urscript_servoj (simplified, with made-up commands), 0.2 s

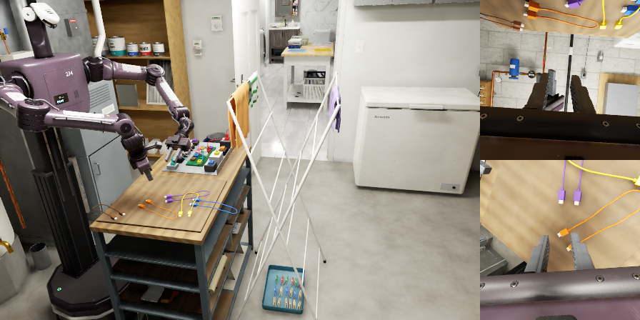R joints 83 21 -102 74 -58 15 -84, 526 1 172, -9 39 -92, 75 -58 -32, 29. L joints 71 56 -107 82 -11 44 -129, 533 152 179, 13 -89 -44, 99 15 -1, 29. Torso joints 876. Base. Camera 1457 -999 848, -40 81 -43, 90 43 -4
right: servoj([1.4489, 0.3587, -1.7845, 1.2980, -1.0171, 0.2609, -1.4628])
right: rq_move(188)
left: servoj([1.2361, 0.9760, -1.8756, 1.4263, -0.1900, 0.7660, -2.2514])
left: rq_move(188)
set_torso([0.876])
set_base([0.000, 0.000, 0.0000])

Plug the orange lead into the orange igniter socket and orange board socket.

right: servoj([1.4287, 0.3083, -1.7714, 1.2774, -1.1109, 0.1842, -1.2223])
left: servoj([1.2054, 1.0359, -1.8863, 1.5364, -0.1679, 0.7046, -2.2776])
set_base([0.000, 0.000, -0.0002])
